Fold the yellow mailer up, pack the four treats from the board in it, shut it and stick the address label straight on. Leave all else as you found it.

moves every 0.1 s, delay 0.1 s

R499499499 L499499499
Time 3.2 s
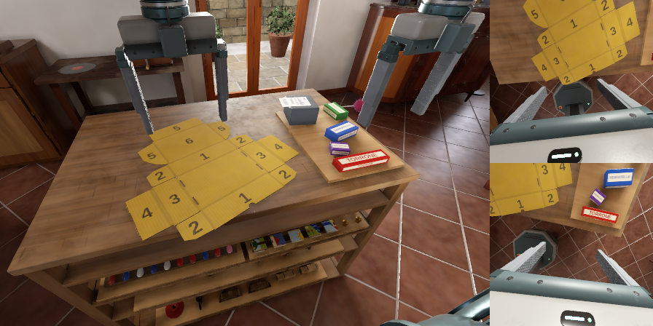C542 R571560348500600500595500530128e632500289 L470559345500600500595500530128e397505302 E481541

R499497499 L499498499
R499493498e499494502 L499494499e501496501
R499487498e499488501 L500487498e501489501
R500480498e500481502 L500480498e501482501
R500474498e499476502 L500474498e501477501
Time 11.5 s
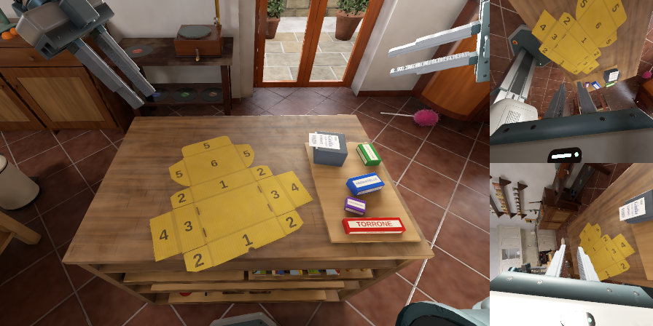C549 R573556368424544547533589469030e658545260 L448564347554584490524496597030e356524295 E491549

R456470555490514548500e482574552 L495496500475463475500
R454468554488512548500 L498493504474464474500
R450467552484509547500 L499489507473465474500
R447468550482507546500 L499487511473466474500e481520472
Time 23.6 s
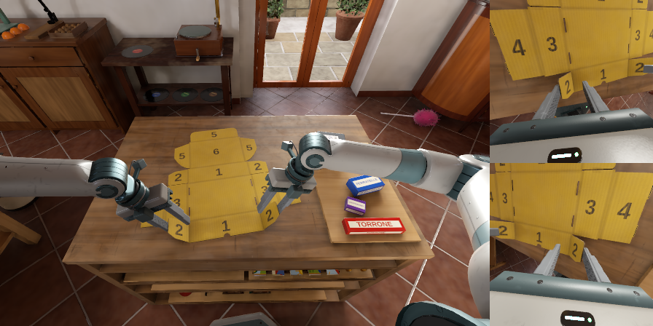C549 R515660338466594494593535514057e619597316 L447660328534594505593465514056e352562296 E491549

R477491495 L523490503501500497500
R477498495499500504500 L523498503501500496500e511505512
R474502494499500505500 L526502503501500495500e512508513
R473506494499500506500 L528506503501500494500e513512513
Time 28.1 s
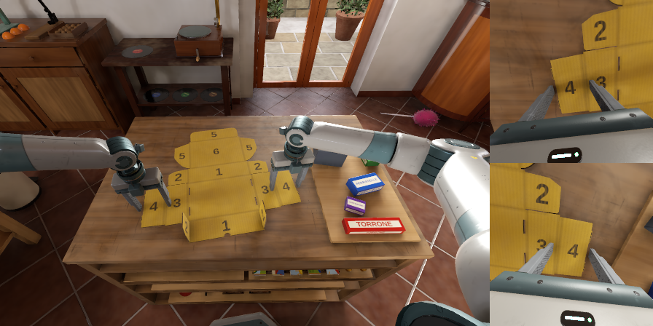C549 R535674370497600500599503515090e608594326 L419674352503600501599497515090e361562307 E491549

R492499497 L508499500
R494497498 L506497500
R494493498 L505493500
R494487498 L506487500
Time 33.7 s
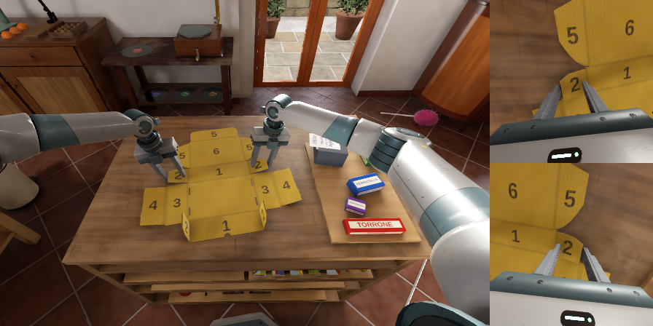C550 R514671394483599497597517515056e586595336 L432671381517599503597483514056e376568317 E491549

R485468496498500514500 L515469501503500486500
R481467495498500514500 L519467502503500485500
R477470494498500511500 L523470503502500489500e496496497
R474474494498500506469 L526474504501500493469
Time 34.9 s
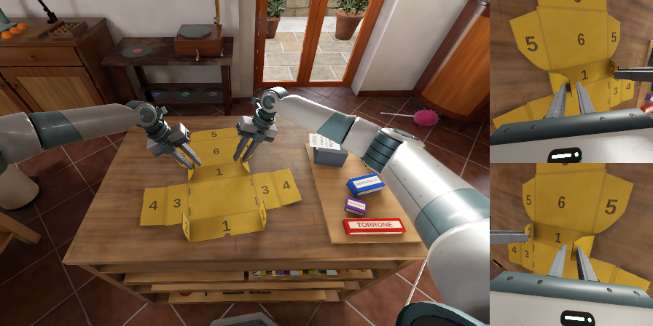C550 R493659391459591493590542514025e583596336 L453659385542591506590458514025e376569316 E491549

R484518496 L516518501
R487520497 L514519501
R491520497500500501500 L510520501
R494520498 L507519500
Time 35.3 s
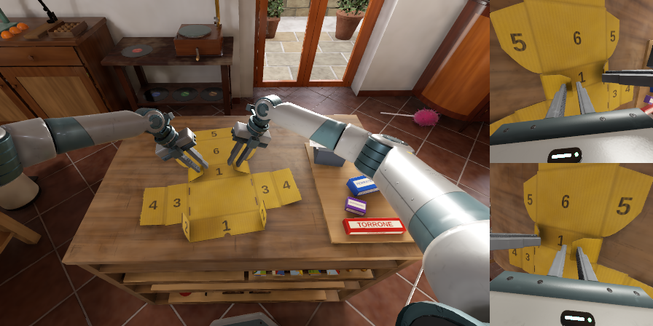C550 R487665390455589493588545514025e579600336 L459665386545589506588455513025e380573318 E491549

R497515498 L504515499
R499506499 L502506499
R503488499501500497500e498489506 L497488498500500503500
R508472500501500494500 L492472497499500506500
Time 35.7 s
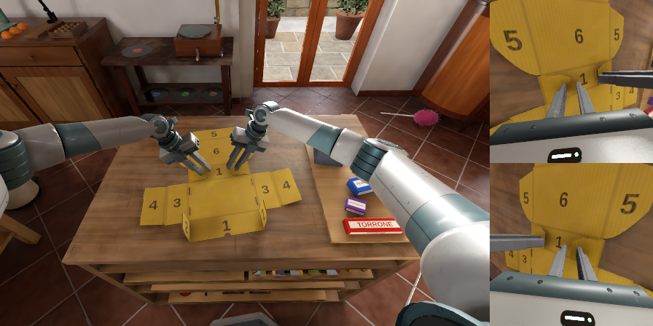C550 R486669390455589493588545514025e577602335 L461669386545589507588455513025e382577319 E491549

R516458502502500488500 L483458497498500512500
R524454502503500484540 L478453493497500516540
R531457497504499480540 L479457483497500520540e507449510
R534464491504498480540 L484465473497500522540e509451509
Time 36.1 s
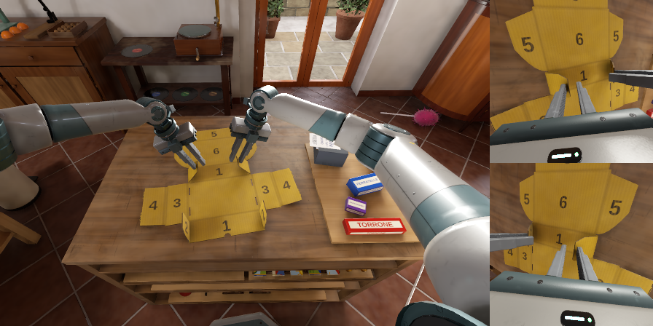C550 R491657390467594495593533515043e579594338 L455657385533594505593467514042e381566320 E491549

R529475485505492484534 L495479463499500522540e515456510
R521486480505485490500 L506493458501499522540
R514493477504480494500 L512511460503499519532
R510497474504478496500 L514527465505499515500
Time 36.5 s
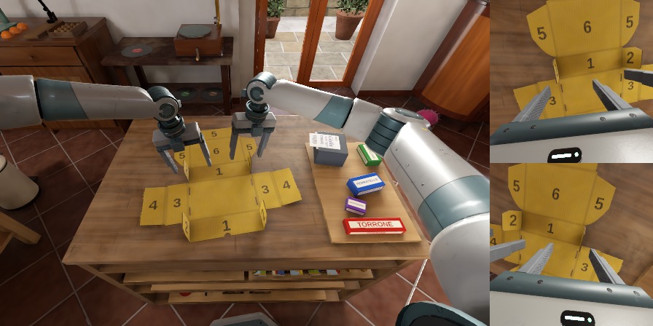C550 R500649385484599498595516525092e582585341 L454650373509599505598491515121e384551322 E491549

R508498472504477496500 L511543474506500509500
R507498472504477497500e505499499 L509551482507500504500e516527508
R507498472504477497500e510495498 L505540489
R508498472504477497500
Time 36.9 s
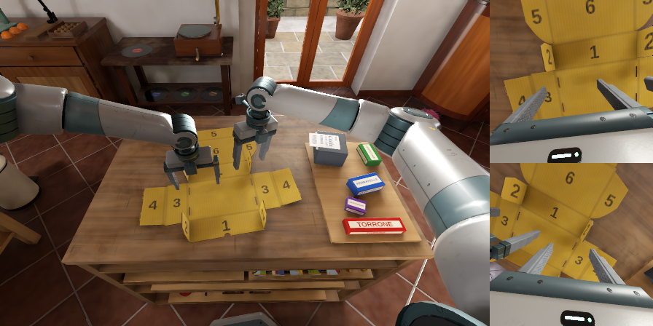C550 R502649377489599500586510550092e585584340 L457664365498599512599500515128e391553326 E491549

R508498472505477497500
R508498472505477496500 L501501498
R508498472504477496500
R508498472504478496500
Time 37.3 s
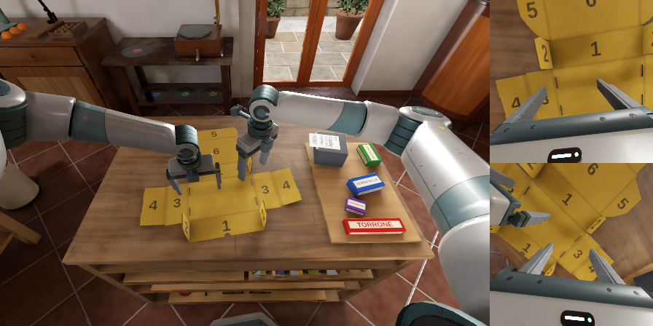C550 R504649368492600503570503571092e590583339 L457668365498599514599500515128e392556326 E491549

R508499472504478497500
R507499472504477497500
R507499472504477497500
R508499472504477497500
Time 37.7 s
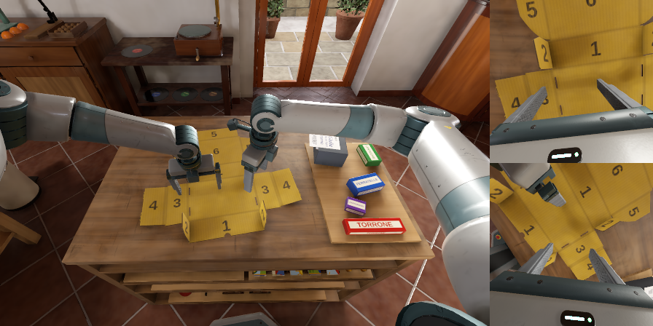C550 R507648359495600506550497587092e593582338 L457668365498599514599500515128e392556326 E491549

R508498472505477497500
R508498472505477496500
R508498472504478496500
R507498473504478496500
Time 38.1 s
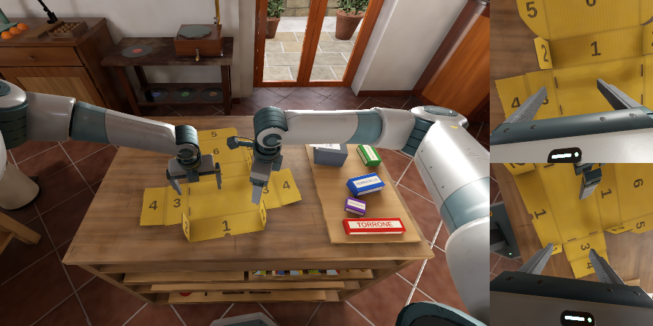C550 R509648350497599511525490596092e595581337 L457668365498599514599500515128e392556326 E491549

R507499473504478497500e504493500
R507499473504477497500e505496499
R507503474504478497500e505498499
R506509478504481497500
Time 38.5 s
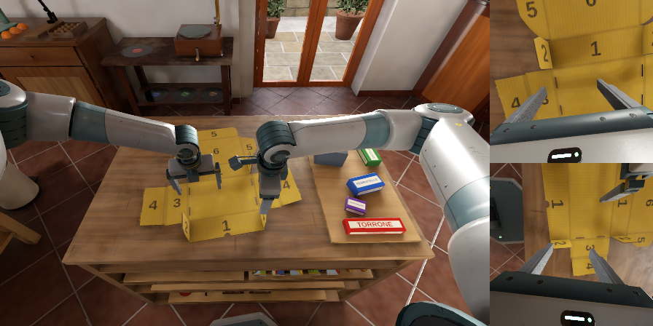C550 R511648342497599515500485599092e597579337 L457668365498599514599500515128e392556326 E491549

R504521484502487498500
R502529491501493499500
R501525496
hold
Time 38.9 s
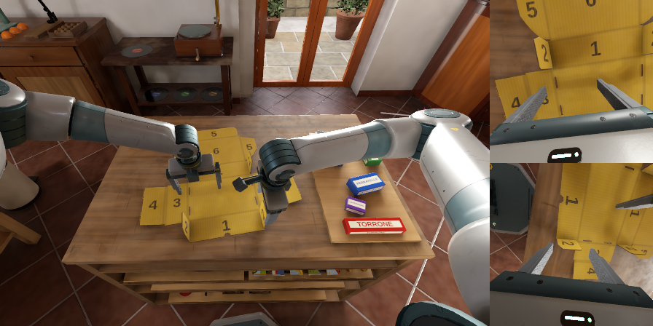C549 R512654337497599517485483597092e598582336 L457668365498599514599500515128e392556326 E491549

hold
hold
hold
R499506501 L499508499
R498513502500501500500 L499517499500500501500
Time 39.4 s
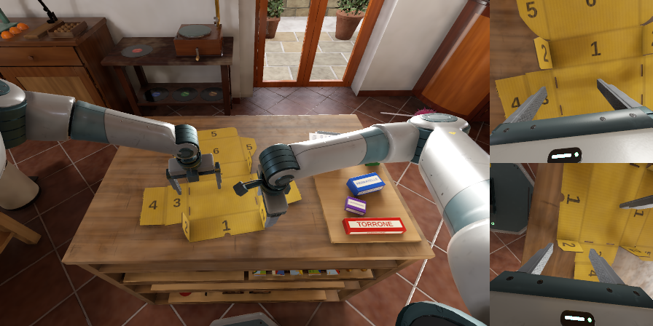C550 R513657337497599517485483597092e598584335 L457668365498599514599500515128e392556326 E491549

R498515504 L499525498
R498511505 L499526497
R498505508 L498519497
R498500510
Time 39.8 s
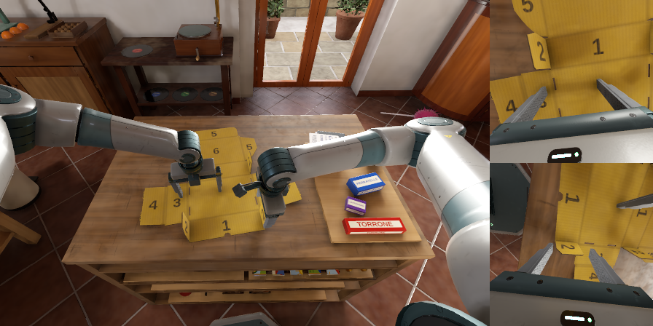C549 R512661338497599517486483597092e598586334 L457673365498599514599500515127e393560327 E491549

R497495514
R497489516
R496484518
R496482522501500500500
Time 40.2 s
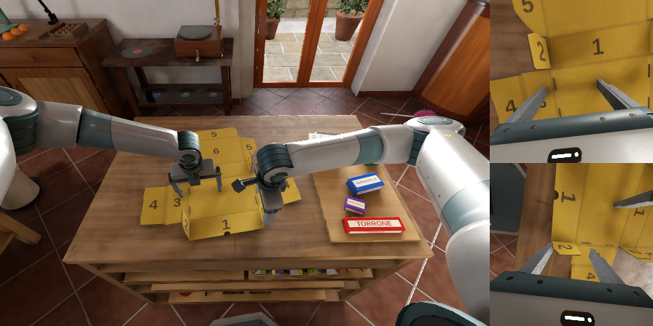C549 R511660343498599516485483598093e597585336 L457673366498599514599500515127e393561328 E491549

R495482527
R494484531
R493488534
R492492536
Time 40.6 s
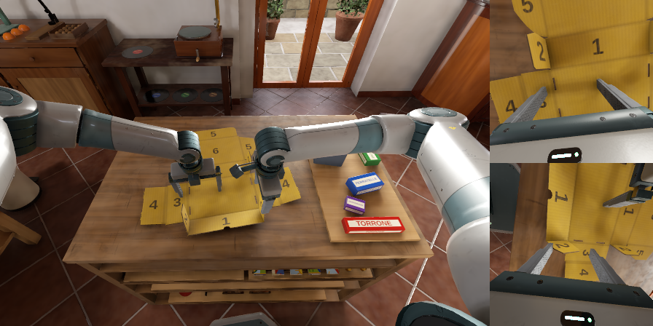C549 R510655349498599516485484598093e596581338 L457673366498599514599500515127e393561328 E491549

R492498536
R492503535
R493508532e492500503
R495510526e494501502
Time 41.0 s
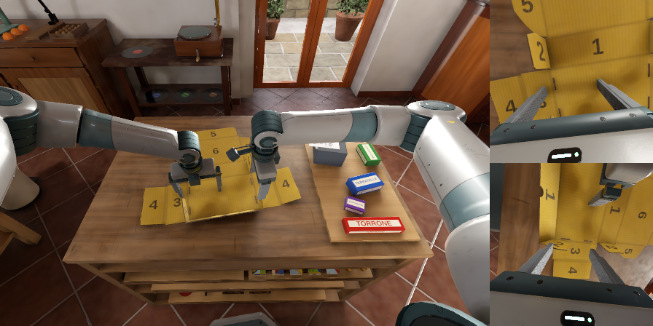C549 R508652359498599515485485598092e593579340 L457673366498599514599500515127e393561328 E491549

R499503506e500499500
R503493486501500500500e506496499
R505484479497500499500
R504478487492500498500
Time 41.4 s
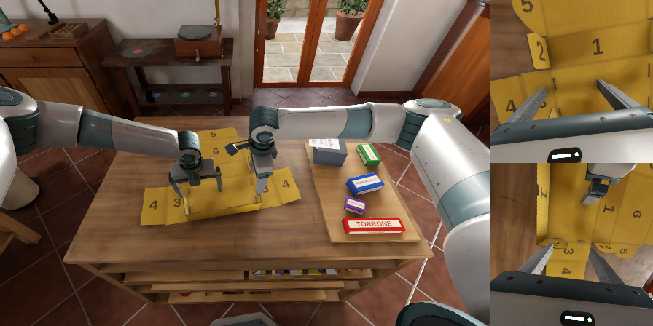C549 R508653364498599516485484598092e592578340 L457673366498599514599500515127e393561328 E491549

R499482512
R494490537496500500500
R490498554500500500500
R488501561503500501500
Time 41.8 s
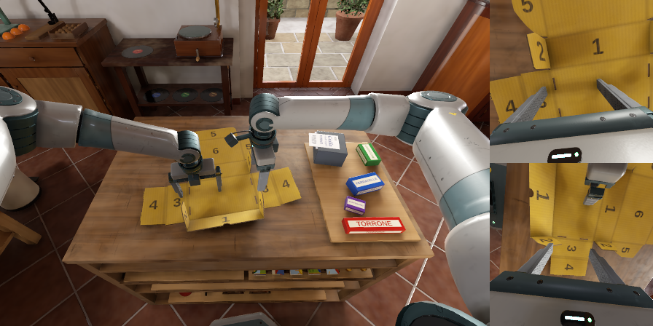C549 R508647365499600509485491598092e591574341 L457673366498599514599500515127e393561328 E491549

R488502563
R489504561504500501500
R491512551504500500500e475502506
R493523537
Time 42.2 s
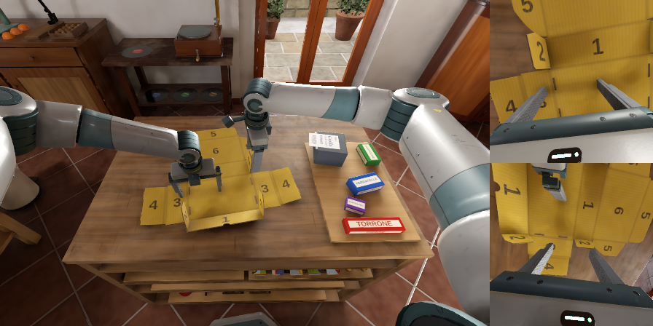C549 R505648385498599511485489598092e584574344 L457673366498599514599500515127e393561328 E491549

R496533521
R498536510
R499528503
hold
